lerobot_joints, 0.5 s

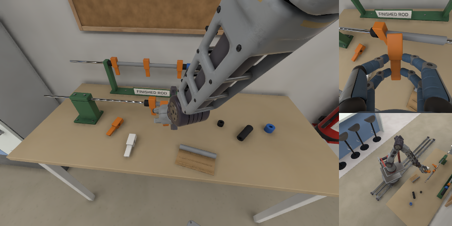R joints -53 20 132 5 -14 101, 637 444 151, 43 52 -74, 64 -75 -16, 24, tips 18 -20 145, 18 20 146, -18 17 144, -18 -16 144. Torso joints 386. Base. Head 30 44. Camera 292 230 561, 63 36 -69, 49 -87 0
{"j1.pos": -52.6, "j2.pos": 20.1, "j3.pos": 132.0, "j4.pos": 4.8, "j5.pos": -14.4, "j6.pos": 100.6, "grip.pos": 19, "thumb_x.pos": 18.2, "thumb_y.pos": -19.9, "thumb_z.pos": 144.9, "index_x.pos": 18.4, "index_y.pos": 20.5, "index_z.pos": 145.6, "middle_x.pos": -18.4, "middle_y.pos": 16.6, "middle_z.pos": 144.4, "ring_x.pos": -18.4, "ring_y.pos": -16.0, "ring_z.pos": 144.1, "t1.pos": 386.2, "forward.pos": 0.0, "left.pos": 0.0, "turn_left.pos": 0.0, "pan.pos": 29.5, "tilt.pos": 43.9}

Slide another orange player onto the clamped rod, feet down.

{"j1.pos": -40.7, "j2.pos": 22.2, "j3.pos": 142.3, "j4.pos": -1.9, "j5.pos": -46.9, "j6.pos": 106.9, "grip.pos": 7, "thumb_x.pos": 17.9, "thumb_y.pos": 18.7, "thumb_z.pos": 119.4, "index_x.pos": 18.4, "index_y.pos": -32.1, "index_z.pos": 104.3, "middle_x.pos": -18.4, "middle_y.pos": -31.5, "middle_z.pos": 107.7, "ring_x.pos": -18.4, "ring_y.pos": 31.0, "ring_z.pos": 109.1, "t1.pos": 386.2, "forward.pos": 0.0, "left.pos": -0.1, "turn_left.pos": 0.0, "pan.pos": 29.5, "tilt.pos": 43.9}
